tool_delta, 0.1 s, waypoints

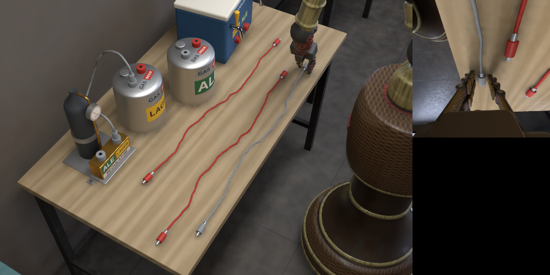R 378 1432 1561, 21 91 36, -87 0 50, 31. Base. Camera 1460, -1 77 64, 100 1 0

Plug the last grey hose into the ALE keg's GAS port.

R500500501500500500469 B499500500
